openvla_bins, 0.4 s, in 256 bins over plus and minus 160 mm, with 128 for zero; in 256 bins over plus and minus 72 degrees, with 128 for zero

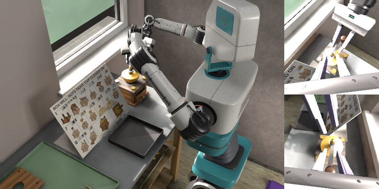R -39 -172 1763, -32 93 17, -83 -37 43, 36. L -56 -183 1667, -10 36 93, 98 -13 16, 32. Base. Camera 1215, 0 -76 -65

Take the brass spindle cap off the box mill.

128 128 128 128 128 128 4 128 128 128 128 128 128 65 128 128 128
